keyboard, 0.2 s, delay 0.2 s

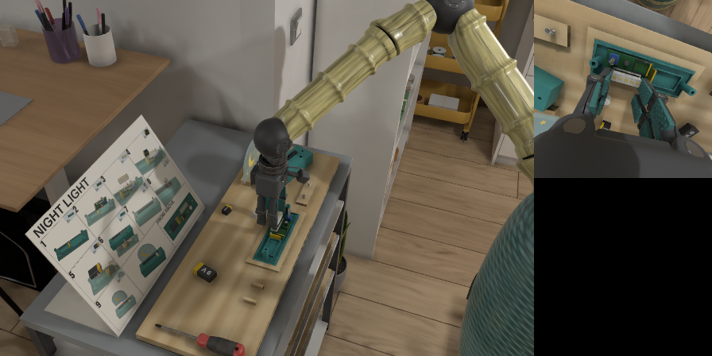R 14 953 957, -1 100 0, -36 0 -93, 43. Camera 1026, 0 66 75, 100 0 0

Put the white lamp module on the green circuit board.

> f5 x9
